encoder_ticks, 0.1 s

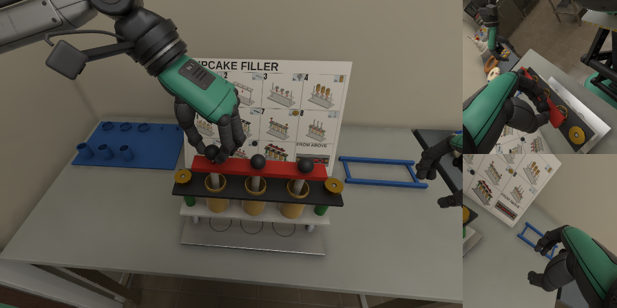R joints 131 97 -121 142 67 -67 42, 386 -273 1007, -1 0 -100, 99 13 -1, 38, tips 15 20 124, 24 73 125, 7 73 125, -10 40 66, -21 39 60. L joints 96 61 -78 121 121 -72 -41, 352 96 1064, -1 0 -100, 18 98 0, 17, tips 16 -31 124, 24 -64 125, 6 -63 125, -10 -42 56, -22 -42 51. Torso joints 270. Base. Head 11 43. Camera 123 15 1322, 65 14 -75, 19 -98 -2
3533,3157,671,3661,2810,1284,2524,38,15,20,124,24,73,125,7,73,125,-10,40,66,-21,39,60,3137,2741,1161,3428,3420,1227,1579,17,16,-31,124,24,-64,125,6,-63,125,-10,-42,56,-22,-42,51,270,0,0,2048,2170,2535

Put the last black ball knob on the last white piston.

3533,3157,671,3661,2810,1284,2524,38,15,20,124,24,73,125,7,73,125,-10,40,66,-21,39,60,3130,2746,1158,3434,3414,1233,1577,3,16,-47,119,22,-56,123,6,-54,121,-10,-42,57,-22,-42,51,270,0,0,2048,2170,2535
